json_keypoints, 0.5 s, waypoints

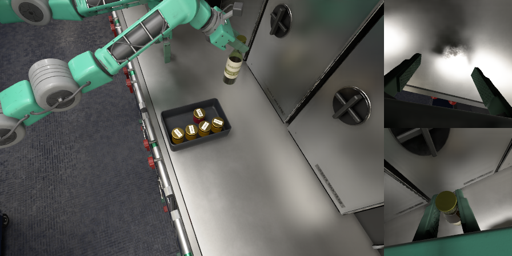R 862 -217 1274, 78 -23 -57, -28 -96 0, 29. L 666 15 1122, 1 0 -100, 0 -100 0, 104. Base. Camera 451 -668 1755, 25 43 -87, 92 -40 7
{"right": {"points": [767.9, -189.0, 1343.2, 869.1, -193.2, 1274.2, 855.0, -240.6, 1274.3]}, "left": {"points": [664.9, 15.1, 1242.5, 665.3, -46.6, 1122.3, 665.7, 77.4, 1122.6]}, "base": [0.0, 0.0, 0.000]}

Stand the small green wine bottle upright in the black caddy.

{"right": {"points": [679.8, -224.0, 1395.7, 779.5, -232.7, 1326.8, 769.0, -269.4, 1326.8]}, "left": {"points": [665.0, 15.0, 1242.5, 665.4, -46.6, 1122.4, 665.9, 77.4, 1122.7]}, "base": [-0.2, -0.1, 0.000]}
